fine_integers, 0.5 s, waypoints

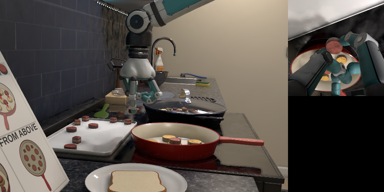R 741 -46 95, 1 0 -100, -97 -25 -1, 39, tips 0 28 100, 22 -6 147, 16 22 108, -16 22 108, -22 -7 147. Base. Camera 562 963 282, 15 -98 -15, -99 -16 4
74120,-4583,9530,-24859,19186,-140,3912,0,2820,10020,2184,-614,14693,1608,2204,10806,-1598,2201,10811,-2173,-692,14676,0,0,0

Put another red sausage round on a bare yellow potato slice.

62870,-1930,9601,-24883,19201,-61,3903,0,2806,10034,1291,-501,14313,1608,2204,10806,-1599,2201,10811,-1402,-625,14370,-2,1,-1
